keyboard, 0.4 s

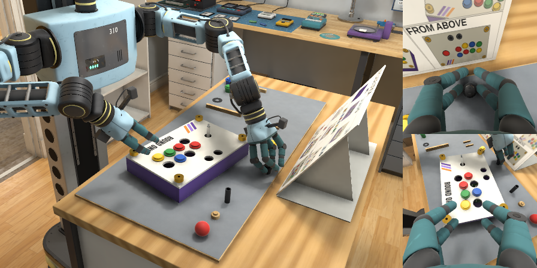R -127 530 843, 55 71 43, 61 0 -79, 44, tips 18 -30 131, 19 30 131, -19 30 131, -19 -30 131. L 220 637 898, 40 85 -34, -66 0 -75, 8, tips 19 14 129, 19 -10 128, -19 -20 131, -19 20 131. Base. Camera 679, 2 52 86, 100 -3 0

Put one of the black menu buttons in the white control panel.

R> x1 L> a2 r12 z13 ring 0 -1 0
